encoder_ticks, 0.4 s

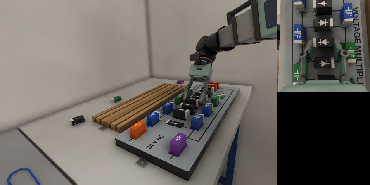R joints 39 75 51 51 31 -101 -130, 474 -195 49, 0 64 -77, 100 0 0, 45. Torso joints 702. Base. Camera 279 336 256, 63 -72 -30, -77 -63 -9
2488,2906,51,51,2395,896,572,45,702,0,0,2048

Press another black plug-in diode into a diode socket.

2484,2893,51,51,2391,915,569,30,701,0,0,2048
